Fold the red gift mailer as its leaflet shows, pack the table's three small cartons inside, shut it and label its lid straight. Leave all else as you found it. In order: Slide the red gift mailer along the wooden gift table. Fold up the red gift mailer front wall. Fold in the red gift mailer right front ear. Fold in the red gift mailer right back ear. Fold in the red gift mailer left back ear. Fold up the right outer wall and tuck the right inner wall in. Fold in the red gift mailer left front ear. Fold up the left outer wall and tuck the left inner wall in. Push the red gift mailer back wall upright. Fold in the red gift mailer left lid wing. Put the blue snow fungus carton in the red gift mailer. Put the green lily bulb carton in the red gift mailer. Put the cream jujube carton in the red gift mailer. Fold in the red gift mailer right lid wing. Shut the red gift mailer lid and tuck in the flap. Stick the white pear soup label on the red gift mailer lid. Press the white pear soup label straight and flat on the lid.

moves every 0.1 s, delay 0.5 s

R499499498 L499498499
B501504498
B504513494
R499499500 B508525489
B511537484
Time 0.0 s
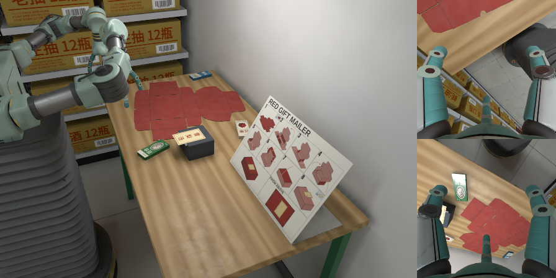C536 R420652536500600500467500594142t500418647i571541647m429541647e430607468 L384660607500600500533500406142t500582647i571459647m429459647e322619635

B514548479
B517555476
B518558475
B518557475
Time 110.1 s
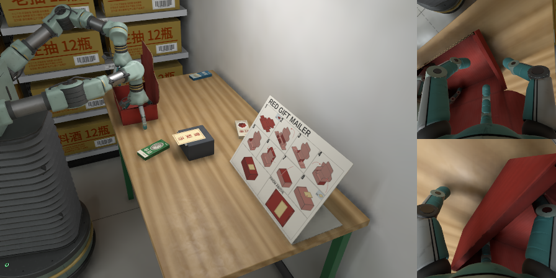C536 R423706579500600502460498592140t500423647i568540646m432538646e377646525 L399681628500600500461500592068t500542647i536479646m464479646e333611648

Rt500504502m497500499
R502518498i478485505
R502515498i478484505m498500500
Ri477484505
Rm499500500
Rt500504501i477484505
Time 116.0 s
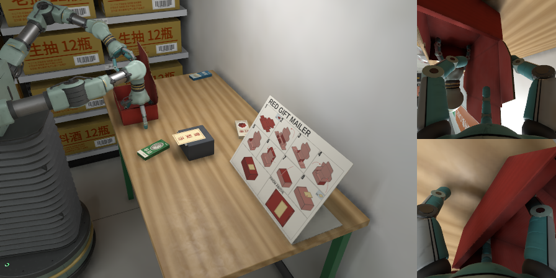C536 R424705580498600503460496592126t500424647i558535650m441535649e377646525 L406668635564567462521532592081t500550647i541477646m459476647e301611668

Ri505501500m496500500 L495500498504504497500t500491499i488507499m512507498
Ri508501500m495500500 L492502496511511492500t500483497i480511496m520511495
R498518499i511502499m494499499 L491503496514515489500t500481497i480511495m520511495
Ri513503498m493499499 L490503495516516488500t500498500i506497501m494497501
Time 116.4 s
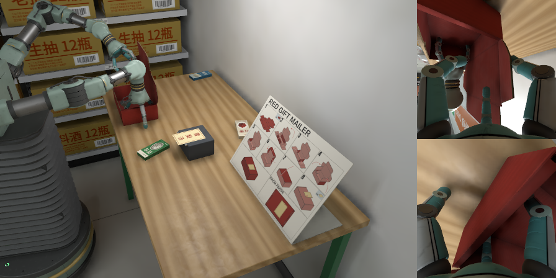C536 R423705579498600503461497592122t500424647i555535649m444534649e377646525 L406667635564567462520533592083t500550647i542476646m458476647e301610668

Ri515503498m492499499 L490503494516516488500t500501501i511494503m489494503
Ri513501498m494499499 L490503492516515488500t500503502m487493504
Ri510500498m495499499 L490503489514514489500
Ri507498499 L495502478511508492500t500497500
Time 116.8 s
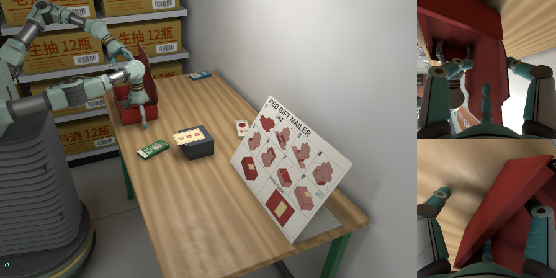C536 R423705579499600502461498592123t500424647i553536649m442537648e377646525 L405667635564567462522531592063t500545646i532482645m468482645e300610669

Rm496500499 L501501465506502496500
Ri502497500 L510499456503497499500t500495499
Ri500497500 L520499453501495500500t500494499
Ri499496501 L531499459500494500500
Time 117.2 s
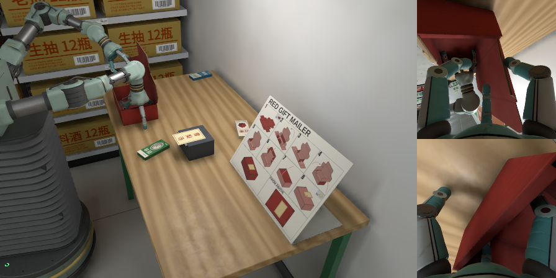C536 R423705579499600502461498592136t500424647i566540647m435537647e377646524 L402669634566565462541511591066t500544647i534481646m466481646e297612671

Ri498496501m495501499 L538500467500494500500t500494499
Ri496495502 L538501478500494500500t500495499
Ri496495503m495501500 L532501488t500497499
Rt500502501i495494503 L521500495
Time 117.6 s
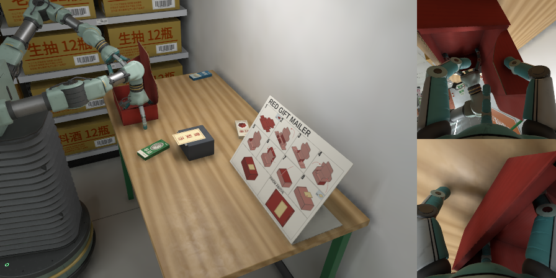C536 R423706579501600502461498592139t500423646i571540645m435537647e378646524 L402669624568564465545500589068t500545647i535480646m464480647e300605666

Ri494494504 Lt500501500
Ri493493503 Lt500502500
Ri492493503 Lt500503501
Ri491493503m496501499 L501500499500499500500t500504501
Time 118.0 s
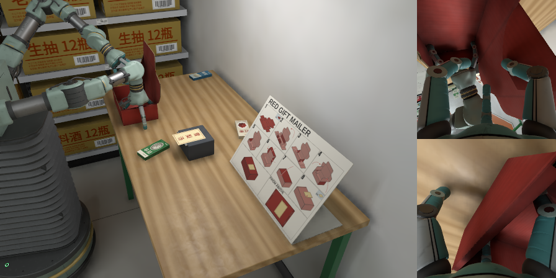C536 R423706579501600502461498592140t500423646i571540644m434537646e377646524 L413669614570564470539500592064t500538646i535480646m464480647e314594650

Ri490493503 Lt500504501
Ri490492504 Lt500504501
Rt500502500i489492504m497502499 Lt500504501
Ri488491504
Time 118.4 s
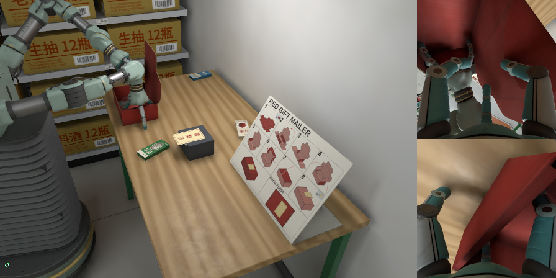C536 R423706579501600502461498592140t500423647i570540645m434537647e377646524 L417669614571564471538500592064t500537646i535480646m464480647e318595648

Lt500504500
Ri487490505m498502500
Ri486490505
Rm499502500
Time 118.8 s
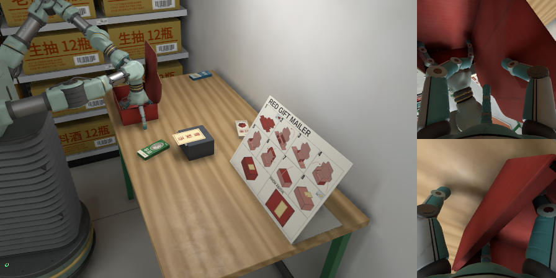C536 R423706579501600502461498592140t500423647i570540645m433537647e377646524 L417669613571564471537500593065t500539646i535480646m464480647e318594647

Ri485489505
Ri484489505
Rm500502500
Ri483488505 Lt500501501
Rm501502500
Ri482488505
Ri481487506m502502500
Ri481487505 L492500502500501500500t500501500
Ri480487505m503502500 L476500505500503500500
L462500515500505500500
